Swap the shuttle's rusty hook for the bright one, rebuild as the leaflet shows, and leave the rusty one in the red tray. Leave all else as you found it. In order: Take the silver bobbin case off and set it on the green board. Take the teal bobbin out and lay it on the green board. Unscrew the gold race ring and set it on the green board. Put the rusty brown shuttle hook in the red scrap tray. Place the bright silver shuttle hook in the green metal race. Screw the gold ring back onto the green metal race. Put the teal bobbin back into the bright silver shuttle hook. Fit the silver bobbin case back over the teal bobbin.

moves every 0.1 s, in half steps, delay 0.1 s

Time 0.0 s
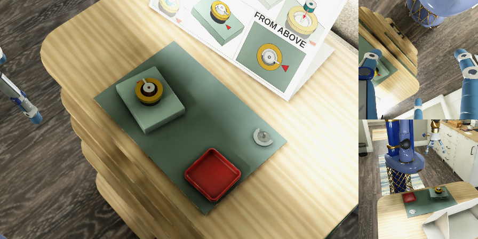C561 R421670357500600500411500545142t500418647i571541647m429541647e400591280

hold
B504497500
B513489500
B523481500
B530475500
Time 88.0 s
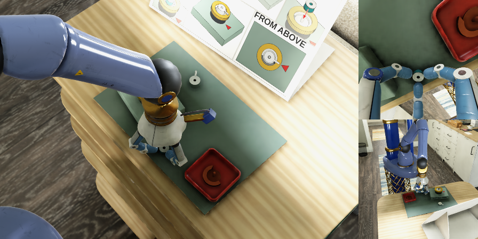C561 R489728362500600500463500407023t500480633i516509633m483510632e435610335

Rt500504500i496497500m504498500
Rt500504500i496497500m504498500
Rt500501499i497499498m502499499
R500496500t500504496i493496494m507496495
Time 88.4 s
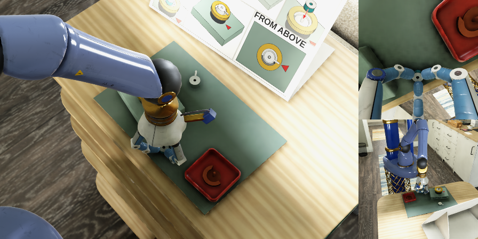C561 R489728362501600500462500407015t500483633i513507634m487508633e435610334

R500490500t500508494i488494490m511493491
R500480500t500505496i492495494m508495494
R500470503500496500500t500506496
R494460524500484500500i491495494m509495493
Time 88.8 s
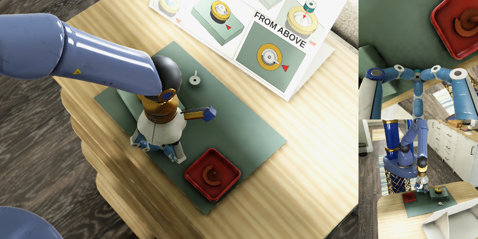C561 R489725362501600500463500407014t500484632i512507632m487507632e434609334

R487454552500472500500t500507496i490494493m510494493
R481454578500460500500t500507495i490494492m511494492
R477456592500450500500
R477464592500446500500
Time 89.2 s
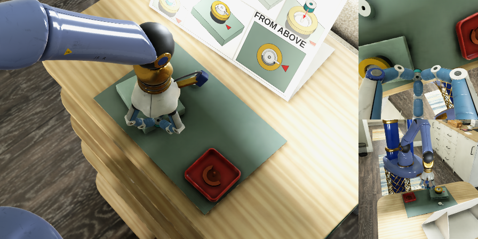C561 R485715376501600500490500401014t500484632i512507632m487507632e431608333

R479472585500446500500
R486488563501456502500
R490498543501464502500t500508495i489494492m511493491
R494502521501480502500
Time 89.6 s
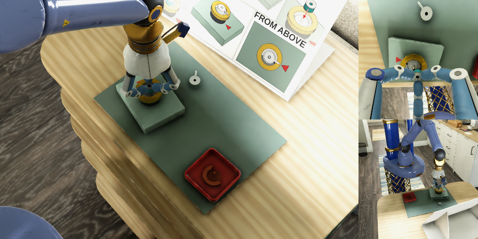C561 R482711389500600500520500402014t500484632i512507632m487507632e431611337

R498500507500492500500
Rt500506496i491495494m510494493
Rt500505497i493496495m508495494
hold
R500504497
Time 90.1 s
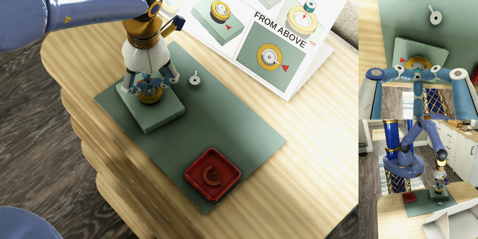C561 R481712391500600500527500404014t500484632i512507632m487507632e431612338

R500508497
R502512499
R502512499
R502512499
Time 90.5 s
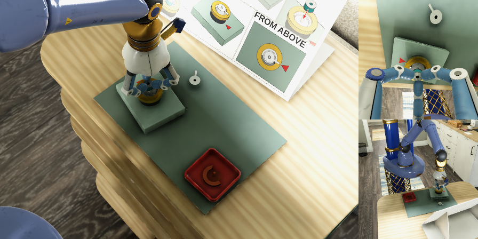C561 R481713391500600500527500404014t500483632i512507632m487507632e432613339

R500510500
R500512500
R500510500
R500506500
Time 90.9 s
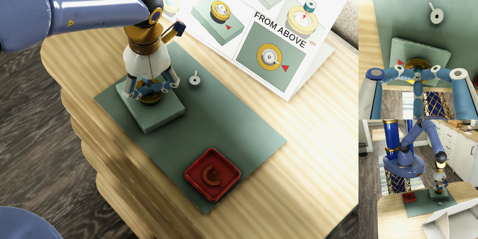C561 R481716391500600500527500404014t500483632i512507632m487507632e432614339

hold
hold
R500502500t500504497i494496496m507496495
R500504500t500502499i498499498m503498498
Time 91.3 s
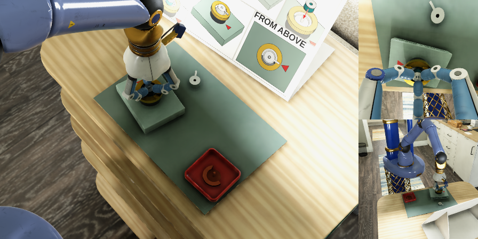C561 R481717391500600500527500404014t500483632i512507632m487507632e432614340

Rt500499500i501500500m499500500
R500500500i501501500m499501500
R500496500t500497500i502501500m498501500
R500488500t500497500i503502500m497502500
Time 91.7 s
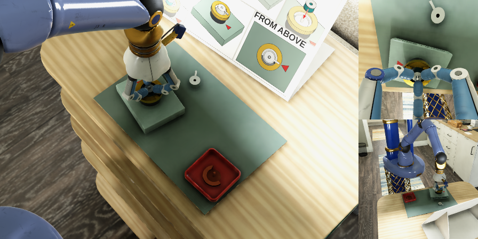C561 R481717391500600500527500404016t500482632i513507632m486508632e432614340

R500478500t500494500i506504500m494503500
R504474502502498499500t500492500i509505500m492505500
R525480510500486500500
R551494522500470500500i505503501
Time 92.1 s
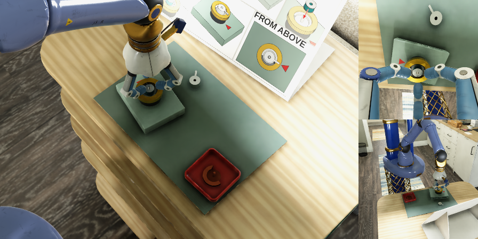C561 R483712392501600500530500405033t500474632i521512632m479512632e433613339

R574516536500456500500
R582530539500448500500
R578540538501444502500
R567542531503446500500
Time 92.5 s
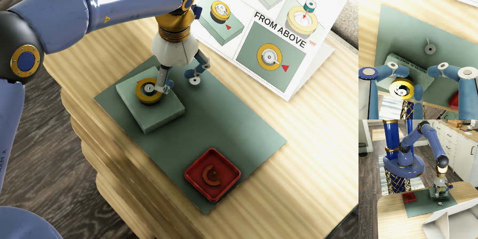C561 R497716399500600499558499418037t500473632i523513633m478513632e442621344

R544538520502454499500
R523530511502462499500
R510518505502476499500
hold
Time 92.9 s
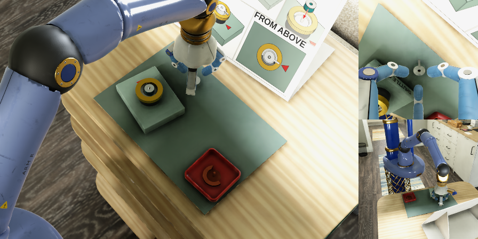C561 R505724402500600500580500440037t500473632i523513633m478513632e452632347

hold
hold
R501510502t500506501i495497500m504498501
R503522503
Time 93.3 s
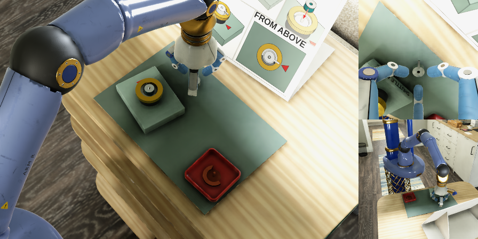C561 R506724402500600500581500441036t500474632i522513633m478513632e453633347

R501522502m504498500
R500514500t500504500i495497500m505497500
R500506500i495497500m505497500
Rt500503500i495497500m504497500
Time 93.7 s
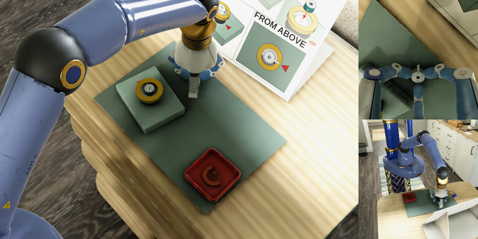C561 R506728403500600500581500441024t500480633i517510633m483510633e453634348

R500500500t500504500i495497500
Rt500502498i496498497m504497497
Rt500507494i489494491m512493491
Rt500512490i482490484m518489485
R500496500t500510493i486492489m515492489
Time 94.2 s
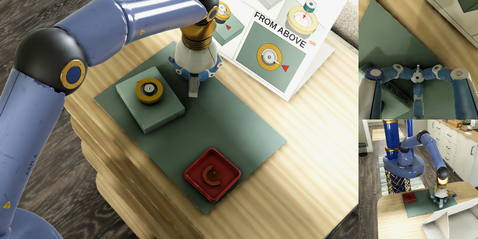C561 R506728403500600500581500441019t500481632i514508632m485509632e453634348

R500488500t500510494i487492490m514492490
R502476499
R497468497500498500500
R481458490500486500500
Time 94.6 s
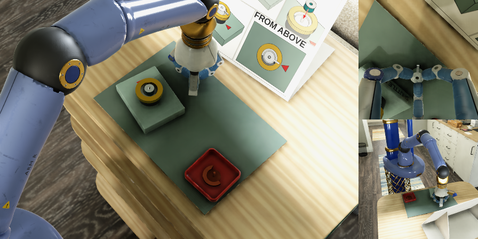C561 R506726403501600500581500441018t500481632i514508632m485508632e453633348

R460450482500470500500
R437448470500456500500t500511493i486492489m515492490
R423454464500448500500t500512492i484491487m516491488
R419464462498446501500t500513491i483490486m518490486
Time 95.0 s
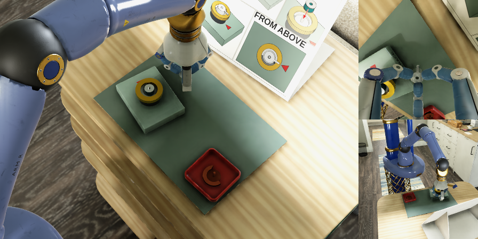C561 R498716399501600501591500458018t500481632i514508632m485508632e447622342

R426474467498446501500t500514490i482489485m519489485
R445490477498452501500
R464500484498460501500
R481504490498478501500
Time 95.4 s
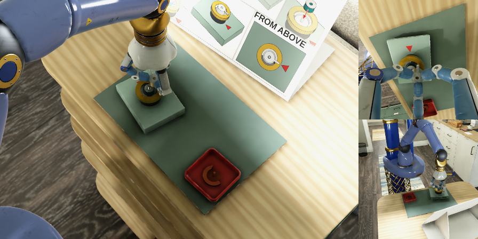C561 R484711392501600501600499494018t500481632i514508632m485508632e440611333

R493502498498492501500
hold
hold
R502506499500498500500
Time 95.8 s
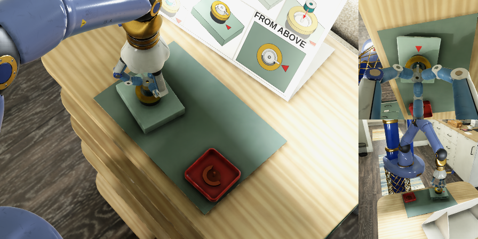C561 R481711391500600501600500505018t500481633i514508632m485508632e439610332

R503514500500496500500
R503516500
R501512502
R499506498
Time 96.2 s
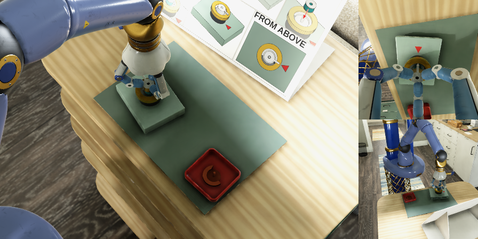C561 R482714391500600501600500507018t500481633i514508632m485508632e440611333

R499502496
R503500497
R506500500
R503502503
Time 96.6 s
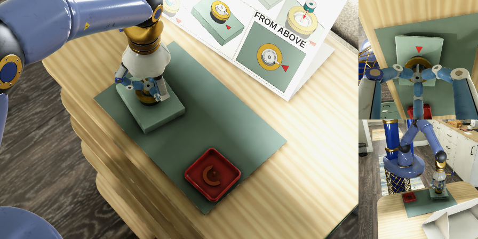C561 R482715391500600501600500507018t500481633i514508632m485508632e440611333

R497502503
hold
hold
R500500500
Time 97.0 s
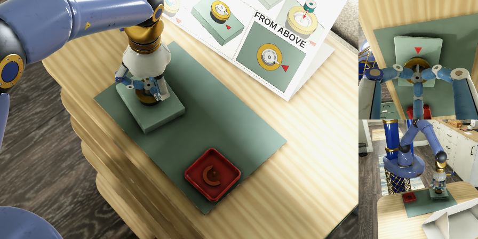C561 R482715391500600501600500507018t500481633i514508632m485508632e440611334

hold
R500502500
R502506499
R502510499
R502512499
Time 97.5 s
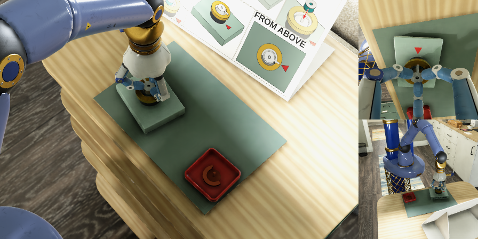C561 R482716391500600501600500507018t500481633i514508632m485508632e441612334

R500512500
hold
hold
R500502500
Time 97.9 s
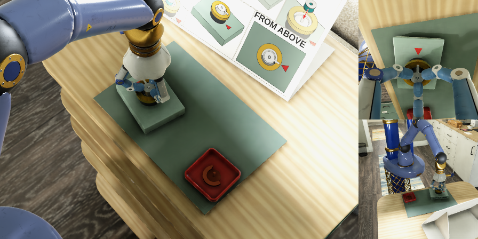C561 R482717391500600501600500507018t500481632i514508632m485508632e441612334

R500498500
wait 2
R500500500t500508495i490494493m510494493
R500502500t500500499i499500500m501500500
Rt500499500i501500500m499500500
R500500500t500498500i502501500m498501500
R500498500t500497500i502501500m498501500
R500496500t500497500i503502500m498502500
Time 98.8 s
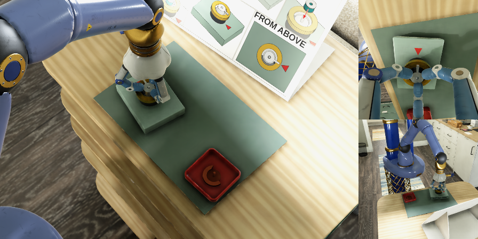C561 R482717391500600501600500507021t500480632i515508632m484509633e441612334

R500486500t500492500i509505500m493504500
R500472497t500494500m493504500
R496450493i507504500
R492426485
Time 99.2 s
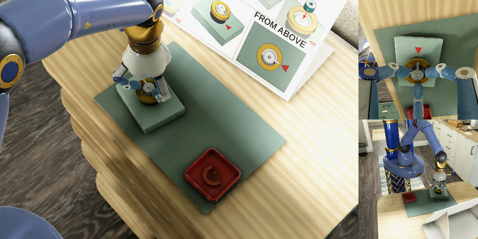C561 R482714391500600501600500507034t500473632i521512632m479512632e440611333

R488410481
R487404479
R487422482
R491446487
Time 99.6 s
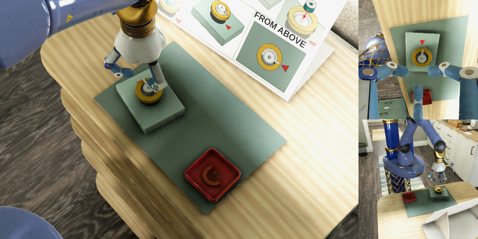C561 R479694387501600501600499506040t500472632i524514632m476514633e435602323

R496474493
R499490498
hold
hold
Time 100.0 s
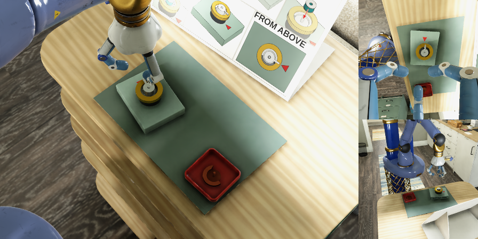C561 R478689386500600501600500507040t500472632i524514632m476514633e434601321

hold
hold
hold
hold
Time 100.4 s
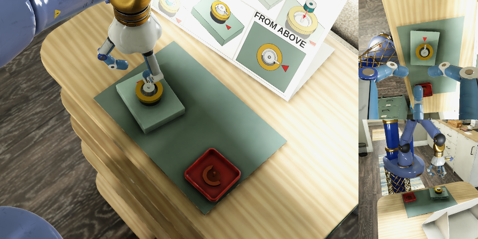C561 R478689386500600501600500507040t500472632i524514632m476514633e434601321

hold
hold
hold
hold
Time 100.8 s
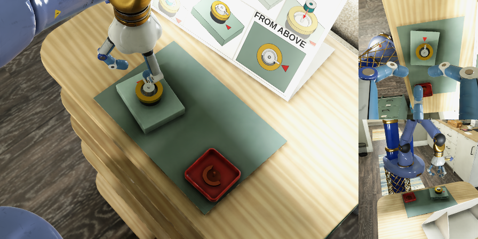C561 R478689386500600501600500507040t500472632i524514632m476514633e434601321

done
